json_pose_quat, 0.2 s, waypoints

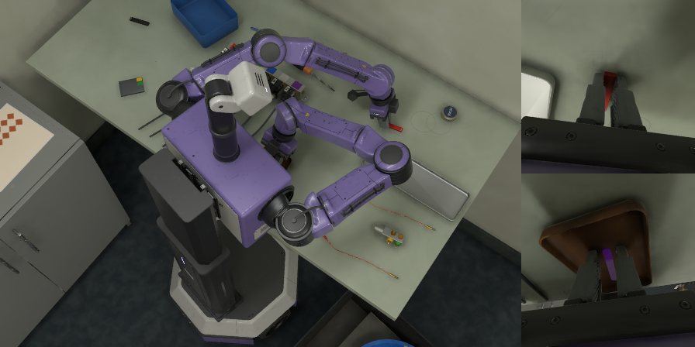R 200 4 21, -43 -8 -90, 18 -98 0, 22. L 572 -119 16, 11 -24 -97, 91 42 0, 14. Base. Camera -335 -621 1714, 26 33 -90, 75 -66 -2
{"right": {"position": [0.200, 0.004, 0.021], "rotation": [0.019, 0.970, 0.089, -0.225], "gripper": 0.022}, "left": {"position": [0.572, -0.119, 0.016], "rotation": [0.111, 0.534, 0.835, -0.071], "gripper": 0.014}, "base": [0.000, 0.000, 0.000]}

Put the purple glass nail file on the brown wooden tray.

{"right": {"position": [0.200, 0.004, 0.023], "gripper": 0.032}, "left": {"gripper": 0.029}}
